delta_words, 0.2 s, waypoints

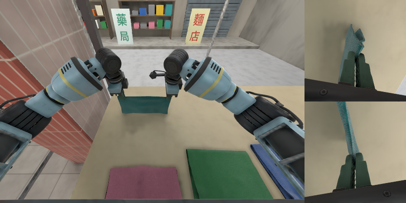R 85 365 396, 0 98 17, 1 -17 98, 4. L -156 364 400, 1 99 16, 1 -16 99, 4. Base. Head 0 45. Camera 1317, 0 71 71, 100 0 0

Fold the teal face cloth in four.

R right 2 down 1 near 50 tipnear 4 cw 2 close 4 L down 2 near 53 tipnear 4 cw 2 close 4 B499500500 E499500
